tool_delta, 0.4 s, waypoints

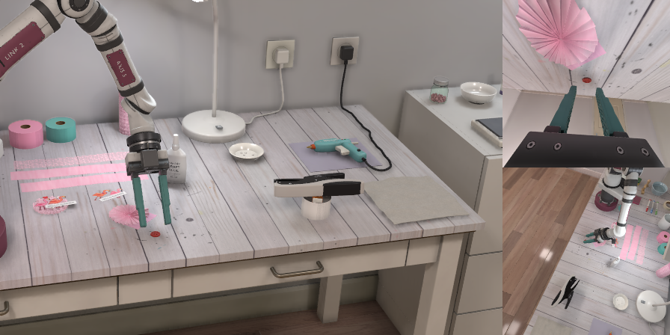R -144 857 1436, 20 75 -63, 95 0 31, 38. Camera 889, 2 45 89, 100 -5 0

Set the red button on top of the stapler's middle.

R507501515500500500500
